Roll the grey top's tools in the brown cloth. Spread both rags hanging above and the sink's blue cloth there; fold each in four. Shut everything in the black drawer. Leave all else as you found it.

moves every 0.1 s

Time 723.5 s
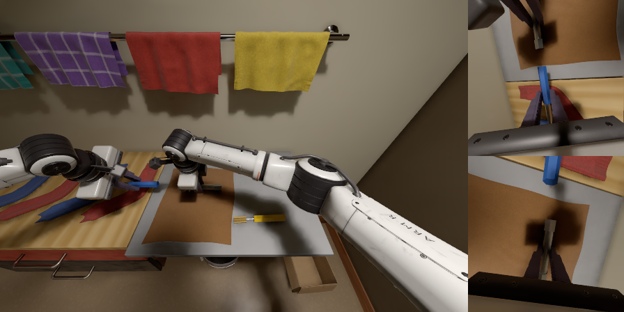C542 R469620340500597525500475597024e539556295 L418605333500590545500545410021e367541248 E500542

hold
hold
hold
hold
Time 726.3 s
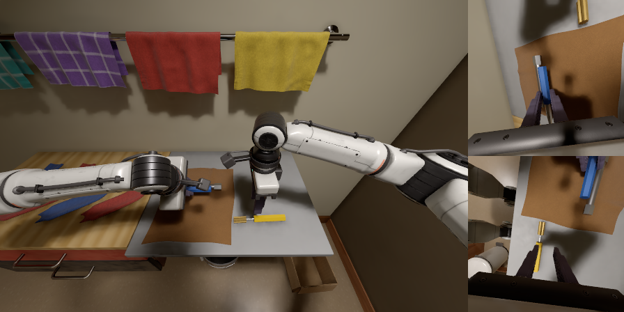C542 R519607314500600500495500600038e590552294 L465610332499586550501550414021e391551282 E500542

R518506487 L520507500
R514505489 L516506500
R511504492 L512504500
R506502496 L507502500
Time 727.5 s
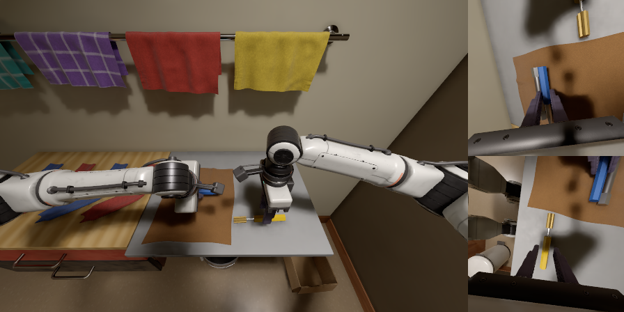C542 R525613310500600500496500600038e597555290 L471614332500586550501550414021e397554286 E500542

R500510499 L499505501
R500511499 L500505502
R499511500 L500505502
R499510500 L500505502
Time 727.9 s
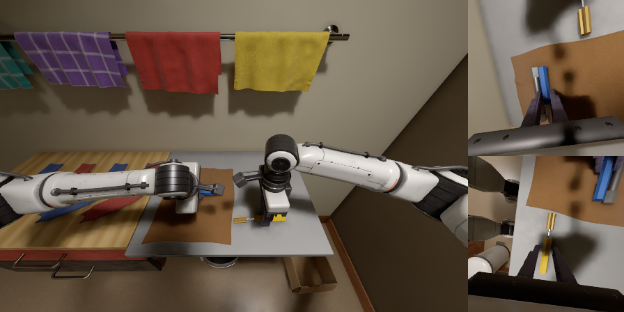C542 R525617309500600500496500600035e597557290 L471617333500586550500550414021e397555286 E500542

R500508500500500500497 L500504502
R500507500 L500502502
R500505500 L500502502
hold
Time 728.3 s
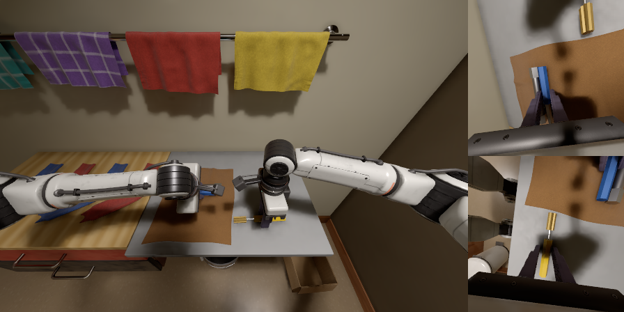C542 R525620309500600500495500600032e597558289 L471618334500586550500550414021e398556286 E500542

R500501500
hold
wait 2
R500499500500500500495 L500499500500500500510
L500498500500500500508
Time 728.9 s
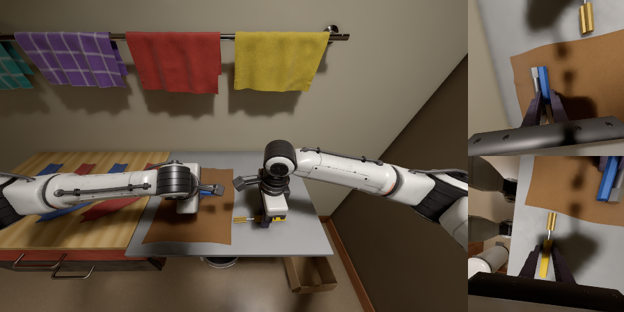C542 R525620309500600500496500600032e597558289 L471618334500586550500550414021e398556286 E500542

hold
hold
hold
R500500500500500500495
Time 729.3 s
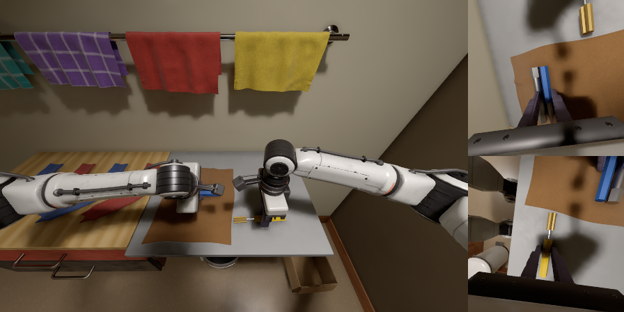C542 R525620309500600500496500600027e597558289 L471618334500586550500550414029e398556286 E500542

hold
R500500500500500500495
hold
hold
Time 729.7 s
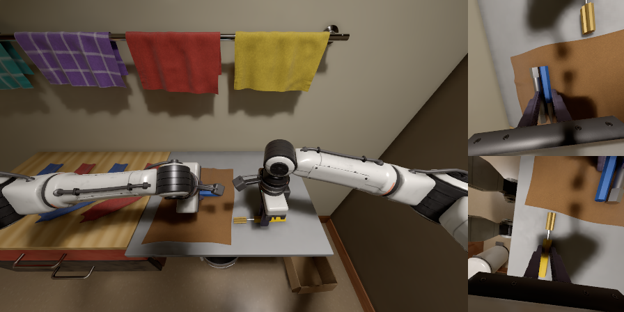C542 R525620309500600500496500600021e597558289 L471618334500586550500550414029e398556286 E500542

R500496500 L500495497
R499491501500500501495 L499489494
R499486502 L498485492
R498484503 L497483491499499500500
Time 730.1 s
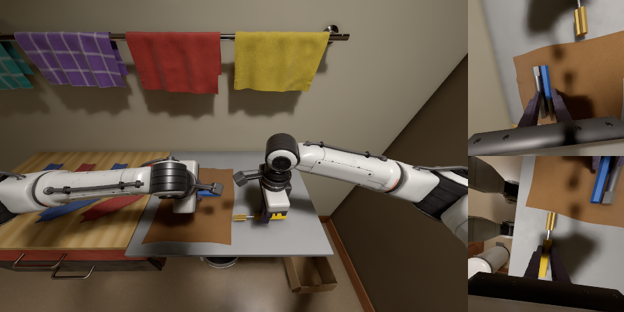C542 R524617310499600500496500600021e597557290 L471614332500586550500550414029e397554285 E500542

R494484505 L491484494498496498500e494489498
R491487506501501499500 L485487499498492496503
R488491507 L479491504497489495500
R485493509500501500500 L476493508496487495500
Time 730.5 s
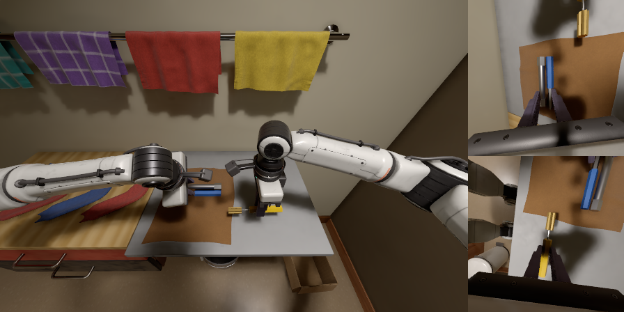C542 R520610313500600500497500600021e593554293 L463607332499588547515546413032e392550283 E500542

R484494509 L474495510496487494500
R485495509 L474496510497487494500
R485494509 L475496509497487494500
R485494509501501501500 L475495510497487494500
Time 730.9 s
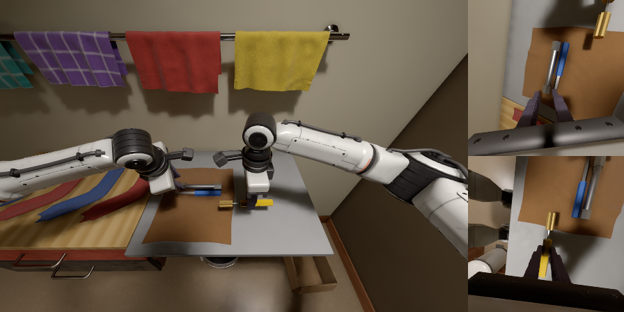C542 R513608317500600500497500600021e585553296 L452605336498591542537539416032e386549277 E500542

R485495509 L474495510496487494500
R484495509500501500500 L474495509496487494503
R484494509e483492506 L475495509497486494500
R484494509 L476496510497486494500
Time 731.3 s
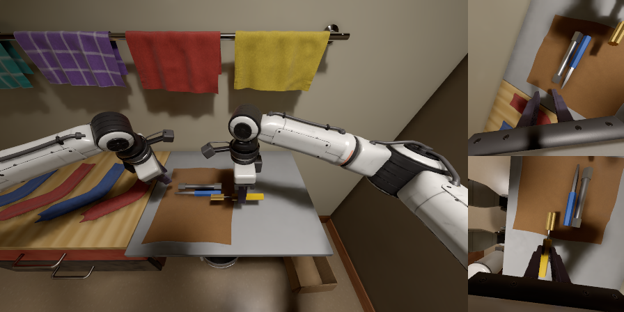C542 R506605321500600500499500600021e578550298 L441603340499593536557530424032e381547272 E500542

R484496509 L479497510497487495500
R484498509501501500500 L483498510497487495500
R483500509 L487499510497486496500
R482502508 L491501510496486497500e505497507
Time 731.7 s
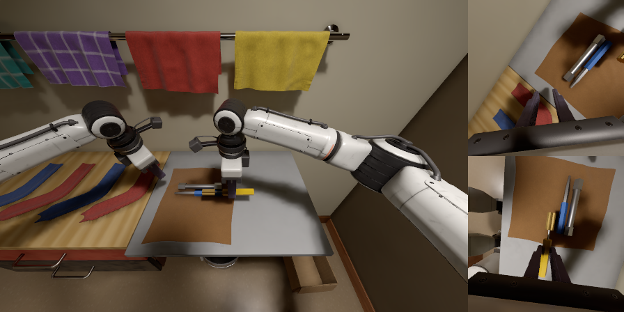C542 R499605325500600500499500600021e570549300 L434602345499595531574522436035e380547272 E500542

R481502508 L493502510496486497500
R481502509 L494501510497486497500
R481502509 L494501510497486497500
R482502508 L493501510496486497500
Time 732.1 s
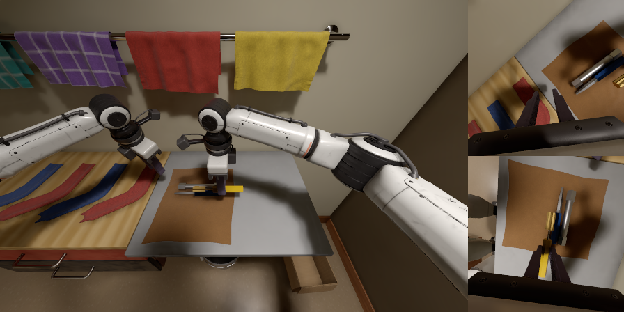C542 R490606328500600500499500600021e561548301 L431603349498597525587514453035e383547275 E500542

R482502508 L493502510496486497500
R481502508 L494502510497486497500
R481501508 L494501510497486497500
R481501509 L494501510496486497500
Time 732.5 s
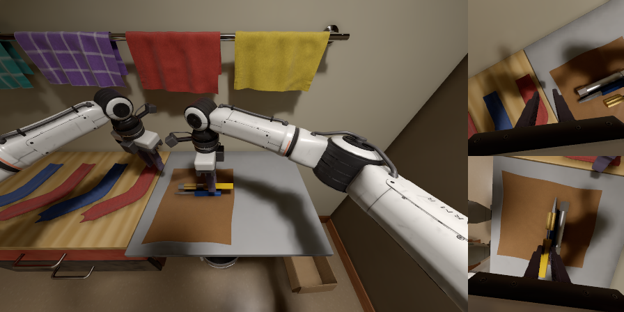C542 R482607332500600500499500600021e551547300 L428604354498598518596507472035e387547279 E500542

R481502509 L493501510496486497500
R482502508 L493501510497486497500
R483502507 L494501509497487497500
R485502507 L496501508497489497500
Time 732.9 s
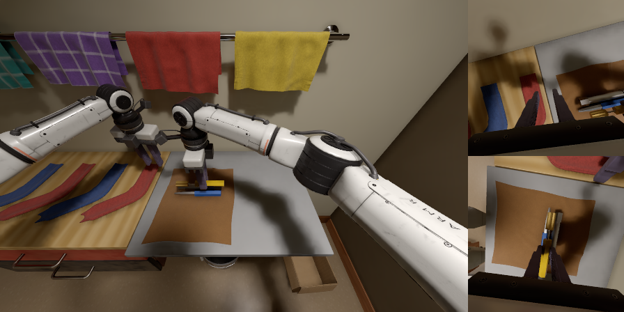C542 R474608335500600500499500600021e540546298 L425604358500599512600501492035e391547283 E500542

R488501506 L496501507498491498500
R491500504 L497500505499493499500
R495500502 L498500503
L500500501500499500500
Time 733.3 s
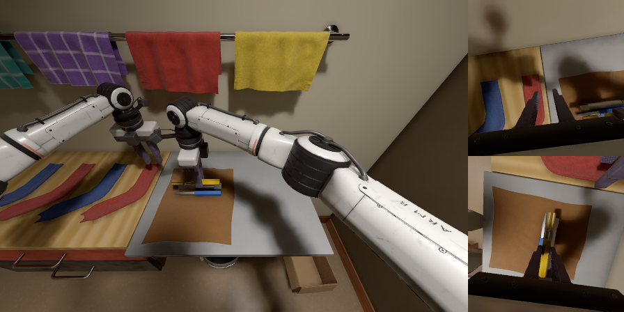C542 R471608337500600501499499600021e535545296 L424604360500599510600500501035e393547285 E500542

hold
hold
hold
R500502500
R500503500
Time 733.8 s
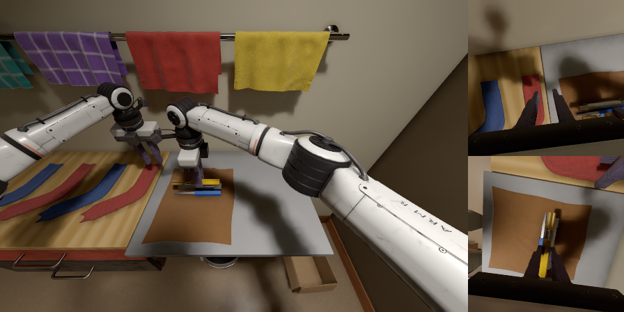C542 R471608337500600501499499600021e535545296 L424604360500599510600500501035e393547285 E500542

R500504500
R500505500499500500500
R500506500
R500506500
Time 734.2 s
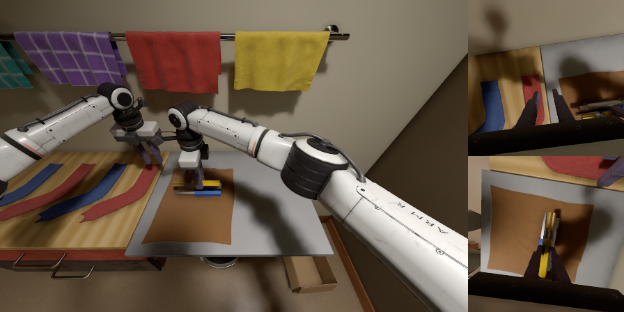C542 R471610337500600500499500600021e534546296 L424604360500599510600500501035e393547285 E500542

R500506500
R500505500
R500505500
R500505500
